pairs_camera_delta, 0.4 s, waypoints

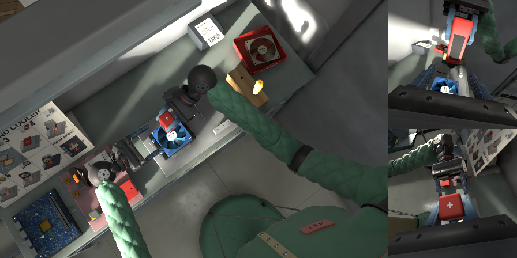R -97 -20 1079, -58 60 54, -63 -76 17, 42. L -141 32 1137, 76 -55 35, 63 76 -17, 80. Base. Camera 2135, 0 -23 -97

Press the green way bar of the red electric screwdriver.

R: position x=+0 y=+0 z=-1 grip=-10 | L: position x=+21 y=-14 z=+9 | base forward=+0 left=+0 turn_left=+0.0
